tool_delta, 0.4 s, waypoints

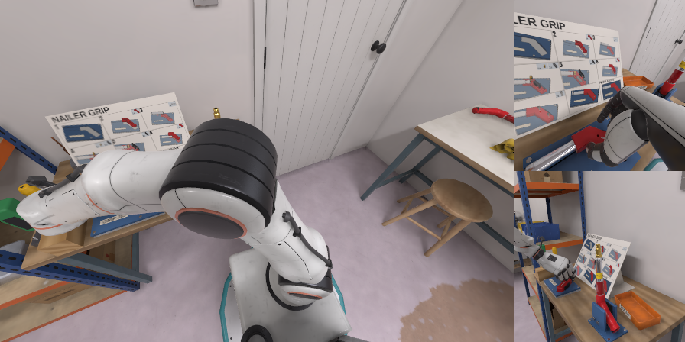R -448 550 342, -36 91 20, 47 -1 88, 32, tips 22 30 177, 22 104 178, 9 62 106, -14 57 93, -30 56 84. Base. Camera 615, 0 78 62, 100 0 0

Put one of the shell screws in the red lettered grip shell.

R501500496500501501502t500498500i500502500m500500500r500500500l501500500 B500500500
